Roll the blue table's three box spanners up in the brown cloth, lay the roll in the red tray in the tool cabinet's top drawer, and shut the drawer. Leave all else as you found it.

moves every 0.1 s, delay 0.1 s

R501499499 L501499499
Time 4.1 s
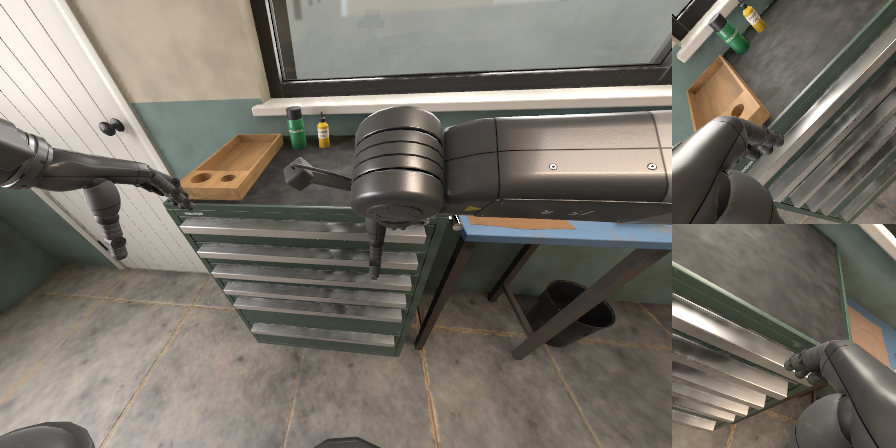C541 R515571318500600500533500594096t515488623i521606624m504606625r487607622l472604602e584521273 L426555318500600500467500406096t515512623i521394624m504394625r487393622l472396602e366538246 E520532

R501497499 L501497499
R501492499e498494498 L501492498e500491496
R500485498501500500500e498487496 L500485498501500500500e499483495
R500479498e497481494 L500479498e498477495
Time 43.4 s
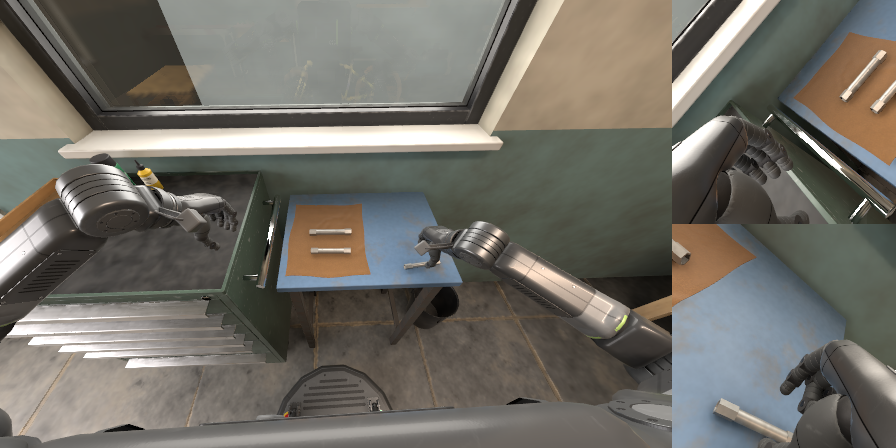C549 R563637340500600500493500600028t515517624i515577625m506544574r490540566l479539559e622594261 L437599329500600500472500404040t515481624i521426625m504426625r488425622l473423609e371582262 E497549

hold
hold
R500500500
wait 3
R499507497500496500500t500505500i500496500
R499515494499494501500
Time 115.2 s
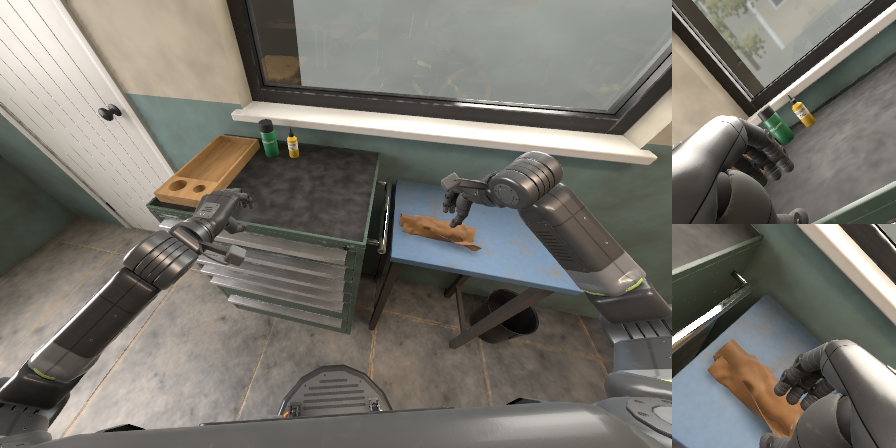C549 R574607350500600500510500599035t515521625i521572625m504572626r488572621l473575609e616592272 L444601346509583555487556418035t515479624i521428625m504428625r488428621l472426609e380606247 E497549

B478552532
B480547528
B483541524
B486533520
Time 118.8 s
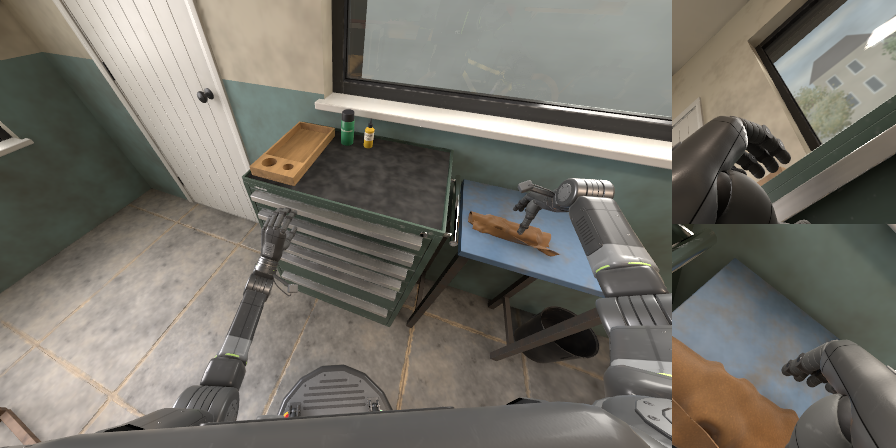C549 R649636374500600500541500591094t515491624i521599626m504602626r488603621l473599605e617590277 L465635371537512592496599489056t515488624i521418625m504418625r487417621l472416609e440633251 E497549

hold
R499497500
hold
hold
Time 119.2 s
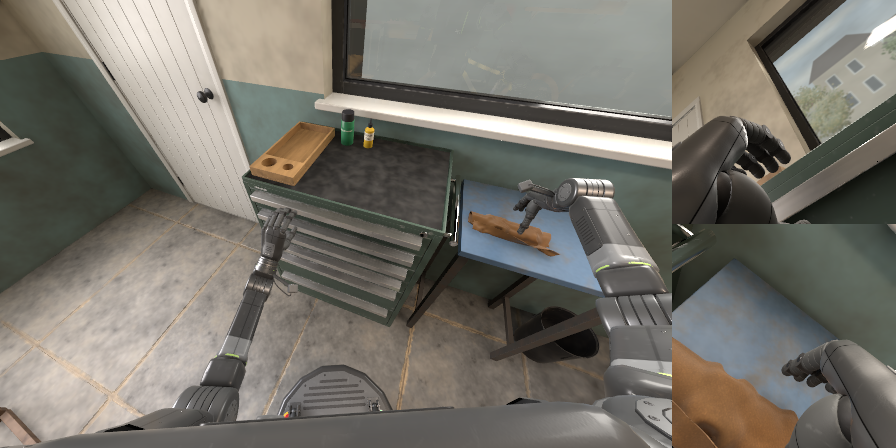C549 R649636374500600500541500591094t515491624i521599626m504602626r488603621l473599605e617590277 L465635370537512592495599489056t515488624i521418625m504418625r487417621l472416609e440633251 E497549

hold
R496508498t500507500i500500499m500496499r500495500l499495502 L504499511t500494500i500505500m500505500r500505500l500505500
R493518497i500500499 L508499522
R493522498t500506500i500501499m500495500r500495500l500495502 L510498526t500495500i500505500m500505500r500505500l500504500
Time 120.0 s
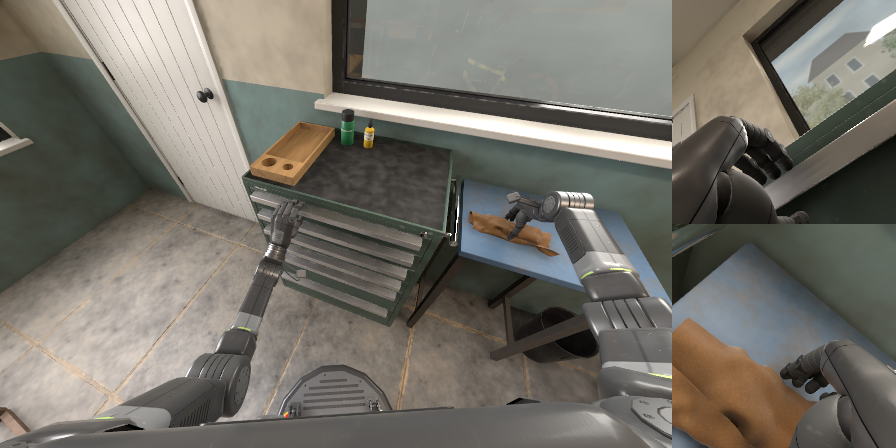C549 R646646374500600499541501591075t515504624i521595627m504593625r488593621l474584611e615594276 L470635382537512592496599489039t515481624i521427625m504427625r487426621l472425609e443629264 E497549

Rt500506500m500495500r500495500l499503498 Lt500496500i500504500m500505500r500505500l500505500
Rt500505500m500495500r500495500l499503498 Lt500496500i500504500m500505500r500505500l500505500
Rt500505500m500495500r500495500l499507498 Lt500496500i500504500m500506500r500505500l500505500
Rt500505500m500495500r500495500l499508498 Lt500496500i500504500m500506500r500505500l500505500
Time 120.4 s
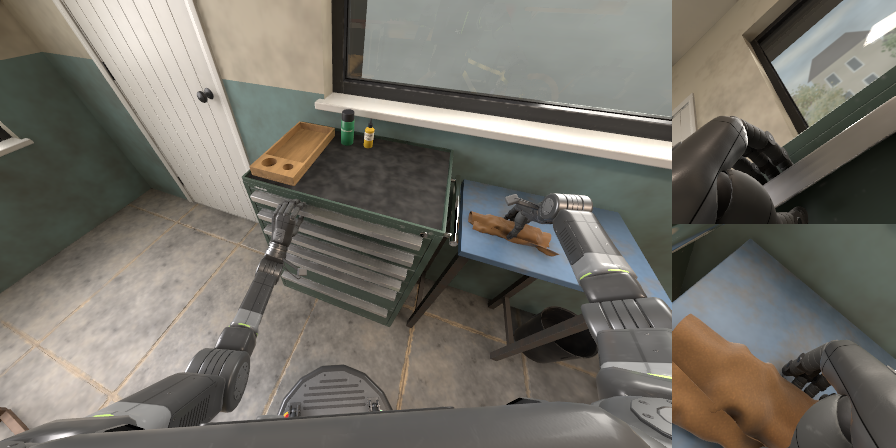C549 R646647374500600499541500591067t515511624i521599626m504586625r488585621l473583611e615594276 L470635383537512592496599489028t515476624i521433625m504434626r487433622l472432609e443629266 E497549

Rm500495500r500495500 Lt500496500i500504500m500501500r500505500l500506500
Rt500504500m500495500r500495500 Lt499496500i500504500r500505500l501506500
Rm500495500r500495500 L498500499t499496500i500505500r500500499l501506500
Rm500495500r500495500 Lt500496500i500499500r500499500l500506500
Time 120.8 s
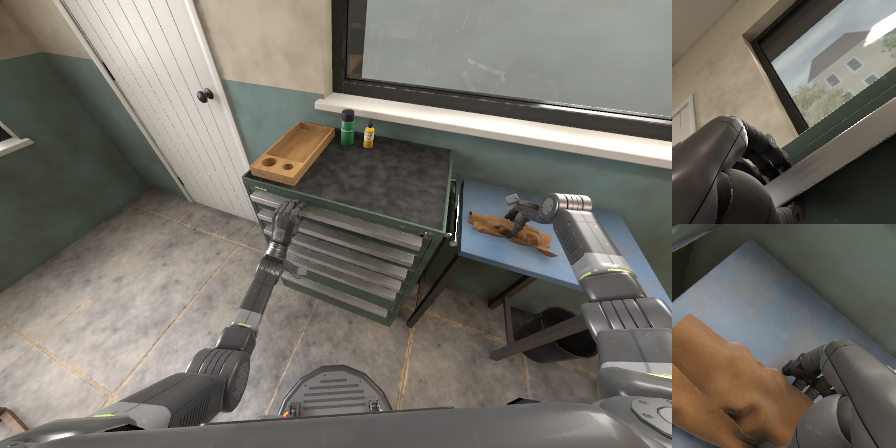C549 R646647374500600499541500591063t515513624i521599626m504582625r488581621l472590609e615594277 L470635383537512592495599489021t515472624i521436626m504435626r487437622l472438609e443629266 E497549

Rt500504500m500495500r500495500 Lt500495500l500500499
Rm500495500r500495500 Lt500495500l500499499
Rt500499500m500494500r500495500 Lt501495499i500505499m500503499r500501500l500501499
Rr500495500 Lt502486495i499512497m500506498r500503499l500502500
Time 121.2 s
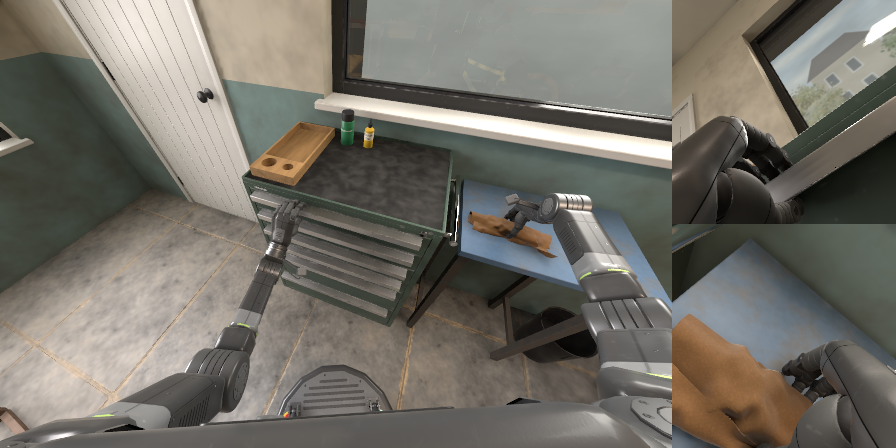C549 R646647374500600499541500591063t515511624i521600626m504579626r488577622l472590609e615594276 L470635383537512592495599489018t515468625i521435626m504435626r487435622l472438609e443629266 E497549

Rm500493499r500495500 Lt503477490i499516495m501509496r501505498
Rt499500500m500493499r500495500 Lt502475490i499516495l500503500
Rr500494500 Lm500508497
Rt500501500m500494499r500494500 Lt502477491i499516495r500503499l500503499
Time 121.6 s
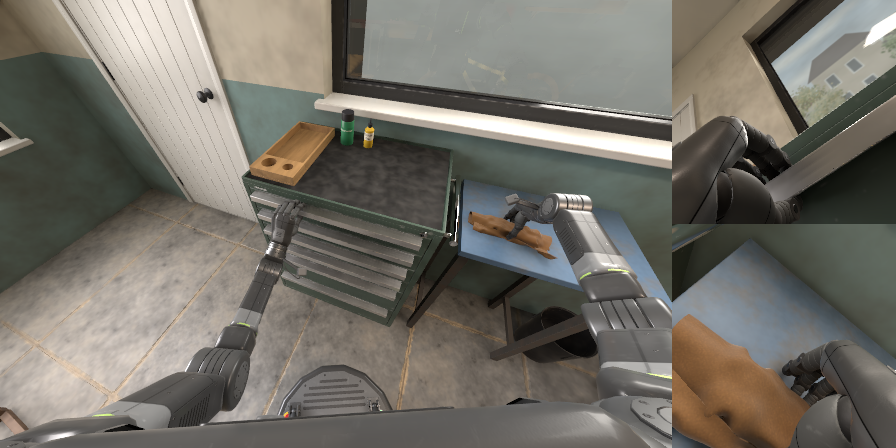C549 R646647374500600499541501591064t515508624i521600626m504575626r488573622l472590609e614594276 L470635383537511592495599490013t516465623i521437625m504437625r488437621l472439609e443628266 E497549

Rt500501500m500494499r500494499 Ll500504499
Rt500501500m500494499r500493499
Rm500494499r500493499
Rt499502500m500494500
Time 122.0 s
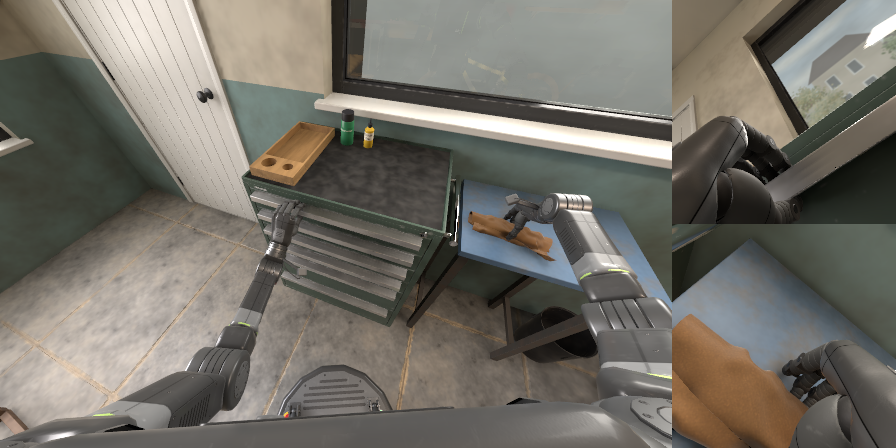C549 R646647373500600499541501591066t516504624i521600626m504571626r487568622l472590609e614594276 L470635383537511592495599490013t515466623i520437625m503437625r488437621l472440609e443628266 E497549

Rt499502500m500494500r500494500
Rm500494499r500494500
Rm501492499r500493499
R498498498t499503500r501492499
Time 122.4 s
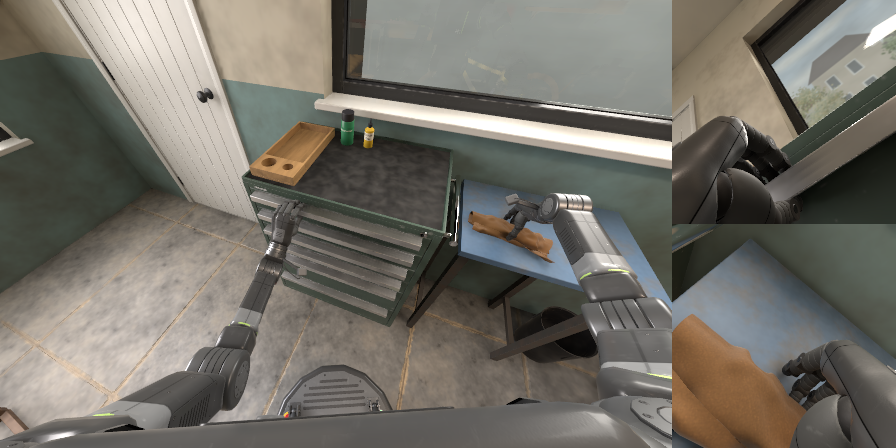C549 R646647374500600499541501591067t517502624i521600626m504567626r487564623l472590609e615594276 L470635383537511592495599490014t515466623i520438625m503437625r488437621l472440609e443628266 E497549

Rm500493499r501492499
R499498498t499511501i500501500m500496498r501516499
Rt499521500i500495501m500495497
Rt499528498i500491502m501493496l500499500
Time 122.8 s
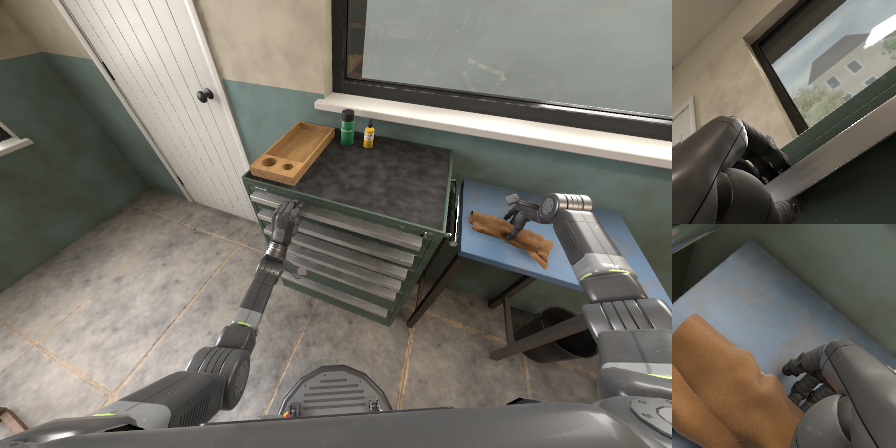C549 R646647373500600499541501591064t517504624i521598626m503568627r488574622l472590609e615594276 L470635383537511592495599490014t515466623i520437625m503437625r488437621l472440609e443628266 E497549

Rt499524498i500493501
Rt500516497i500492500m500490498r500497500l500499500
Rr500498500l500498500 L498500497
R499497499m500489498r500498500 L496500493t501477490l502503499
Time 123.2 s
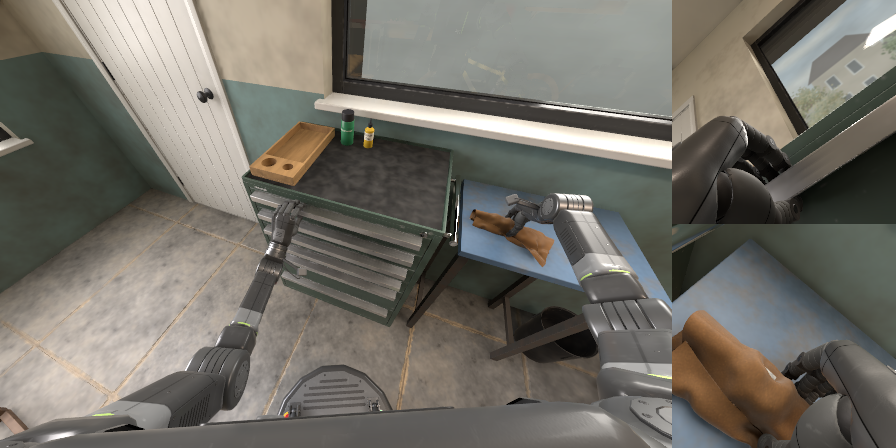C549 R646647373500600499541500591041t517520624i520588628m504563626r488577622l472589609e615594276 L470635384537511592495599490014t515466623i520438625m503437625r488437621l472440609e443628266 E497549

R499496499t499513498i500498499m501488497r500498500 L493500486
R499493498m501488497l500499500 L487500471
R499489498t499514497i500498499m501487496r500498500l500498500 L482500456
R499487497t499515497i500497499m501486496r500498499 L478500447t503476490l500501500
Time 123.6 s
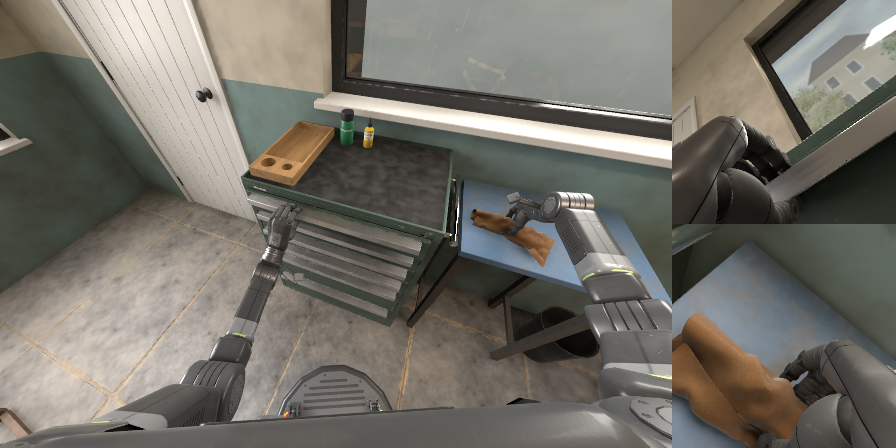C549 R646645373500600499541501591035t517522624i520585626m503559627r488574622l472586609e615593274 L466635374537511592495599490014t515466623i520437626m503437625r488437621l473439609e439632254 E497549

R498488498t499512498 L478500448
R499489499t499504500i501500500m501491498r500499500l500499500 L480500452
R499488501t499505500i500499500m501490498 L481500454
R499488500t499508499i500498500m501489497l500499500 L480500454e482498454
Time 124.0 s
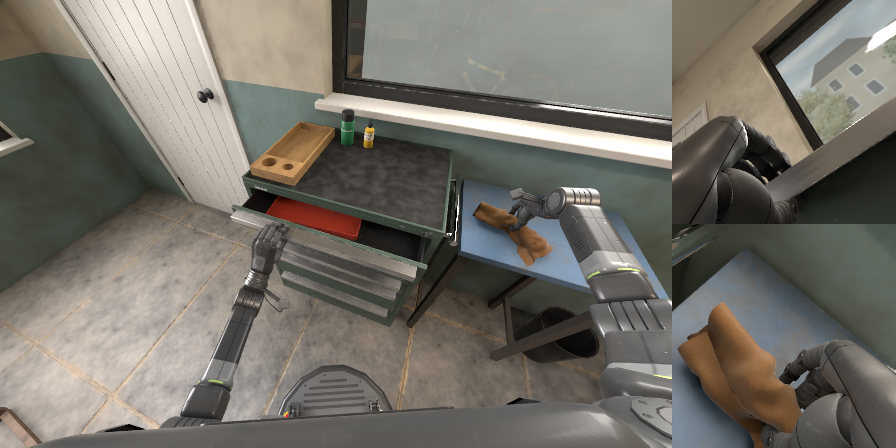C549 R646641373500600499541501591027t517527624i521583626m504555627r488573621l472584609e616593276 L460635357537511592495599490014t515466623i520437626m503437625r488437621l473439609e435634240 E497549

R499487499t499511497i500496499m500488495r500499500l500499500 L480500452e475494454
R499487498t499514496i500494499 L480500451e476491454
R499487499t499515496i500494499m501488494r500498500l500499500 L480500452
R499487499l500499500 L482500456
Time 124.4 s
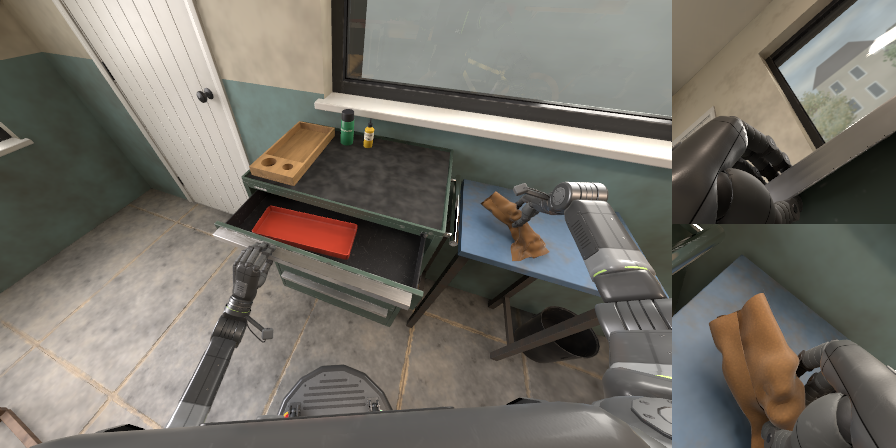C549 R646637373500600500541500591016t518533623i521576625m502552628r488572621l472583609e617591275 L451635336537511592495599490014t515466623i520437626m503437625r488437621l473439609e425631218 E497549

R499488499t498511497i500497500 L484500462
R499490500t498511497i500497500r500498500l500499500 L488500472
R499493500 L491500481
R499495500t498510497l500499500 L495500490
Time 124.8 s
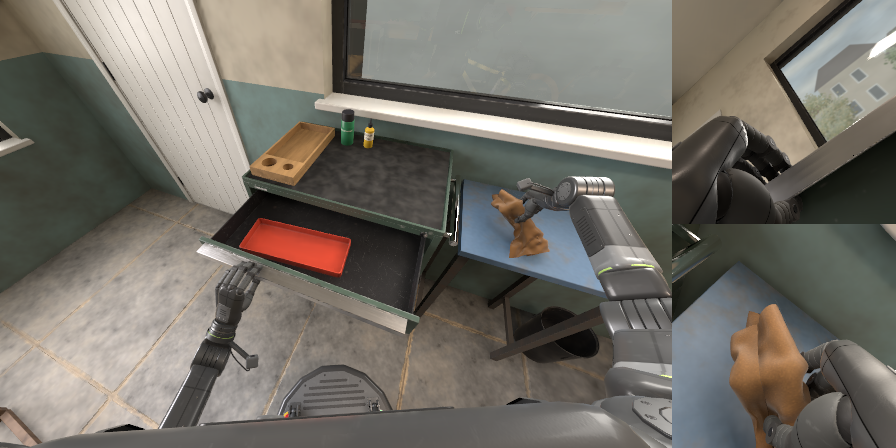C549 R646634373500600500541500591012t519536623i521574625m502553628r488570621l472582609e618590276 L447635325537511592495599490014t515466623i520437626m503437625r488437621l473439609e423628209 E497549

Rt498508498m502490495r500499500
Rt497502500i500502501m502491496
Rt497501500i500503500m502492496
Rt497503499i500502500m501491496l500499500 Ll501503499
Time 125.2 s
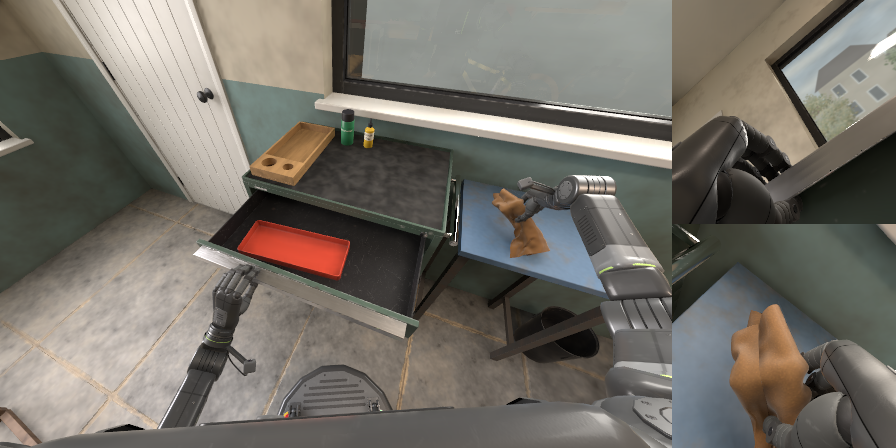C549 R646633373500600500541500591015t518534624i521575625m503553628r488569621l472581609e618590275 L446635323537511592495599490014t515466623i520437626m503437625r488437621l473439609e422628207 E497549

Rt498505499i500499500
R499498500t498507498m501491495
Rt499508497i500498500r500499500l500499500
Rt499509497i500498500m502491495
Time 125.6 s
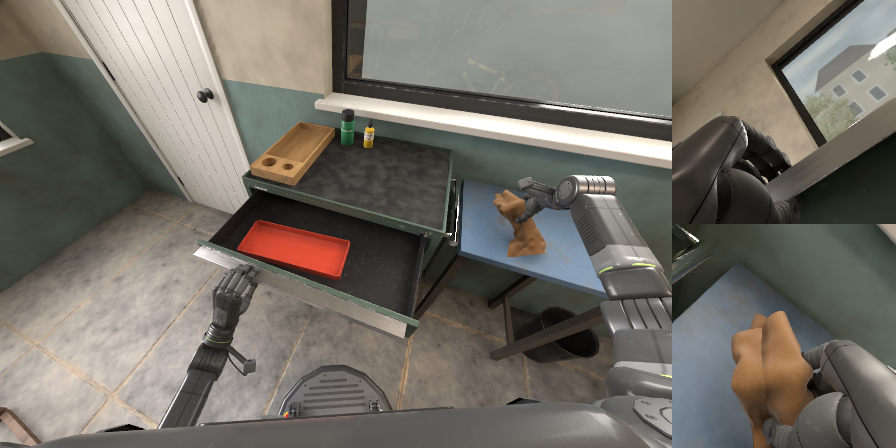C549 R646633373500600500541500591015t517533624i520575625m503552628r488569621l472580609e618590275 L446635323537511592495599490014t515466623i520437626m503437625r488437621l473439609e422628207 E497549

Rt499510497i500497500
Rt499511497m501490495r500499500l501499500
Rt499512496i500497499
R499498500t499513496i500497499m501489494r500499500l500499500
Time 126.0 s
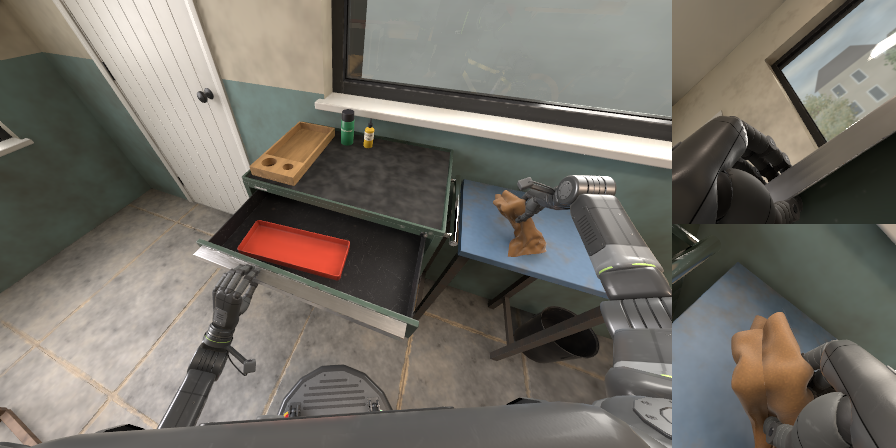C549 R646633373500600500541500591013t518535623i520573625m504553628r488567621l472579609e618590276 L446635323537511592495599490014t515466623i520437626m503437625r488437621l473439609e422628207 E497549

Rr500499500l500499500
hold
Rm500488494r500499500l500499500
Rl500499500
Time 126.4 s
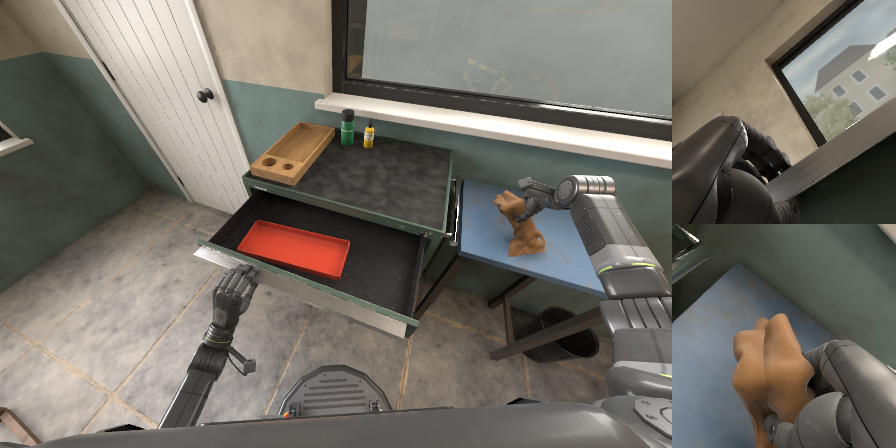C549 R646633374500600500541500591011t518536623i520572624m505554629r488566621l472578609e618590276 L446635323537511592495599490014t515466623i520437626m503437625r488437621l473439609e422628207 E497549

R498496499r500499500l500499500
R496487497498500498500l500499500
R493476494495500497500r500499500l500499500
R489460492492500495500l500499500
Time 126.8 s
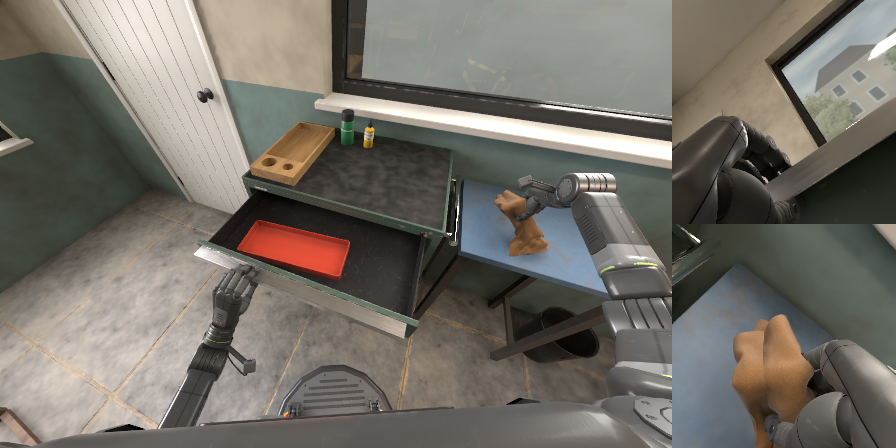C549 R645629372502600496541502591011t518537623i520572624m504554629r488565621l472577609e619588275 L446635323537511592495599490014t515466623i520437626m503437625r488437621l473439609e422628207 E497549

R485450489490499493500l500499500
R482445487489499493500i500498500r500499500l500499500
R478448486489499493500l500499500
R469453487490498494500l500499500e500483511
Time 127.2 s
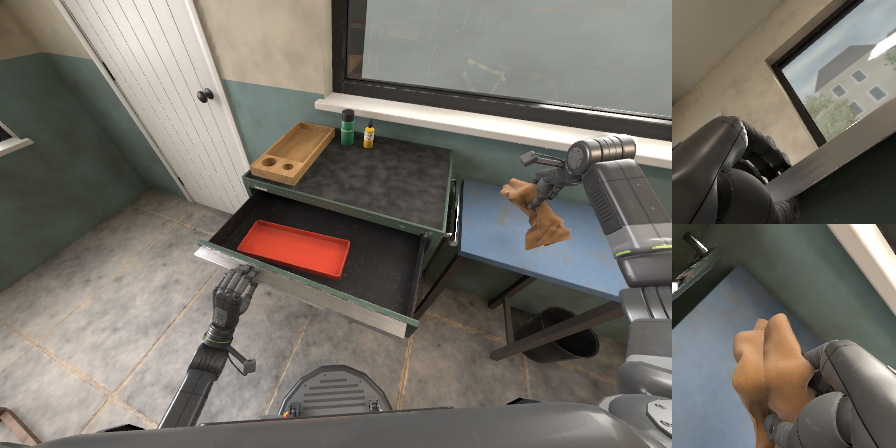C549 R640611367511598484541510591011t518537623i520572625m504554629r488564621l472576609e620583277 L446635323537511592495599490014t515466623i520437626m503437625r488437621l473439609e422628207 E497549

R460462488492497495500r500499500l500499500
R451474490494495496500l500499500 Lt501476490l500501500
R445486492496493498500l500499500
R441494493498492499500r499499500l500499500
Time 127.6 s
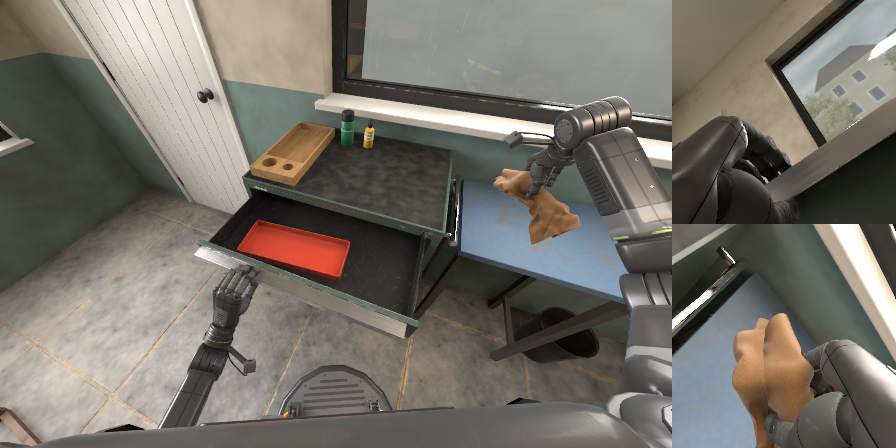C549 R620597362519595476536516592011t518537623i520572625m504554629r488563621l472575609e619579282 L446635323537511592495599490014t515466623i520437626m503437625r488437621l473439609e422628207 E497549

R441497493499493500500l500499500
R441499493499493500500r500499500l500499500
R442499494499493500500r500499500l500499500e486506515
R442499494499493500500l501499500e490497515
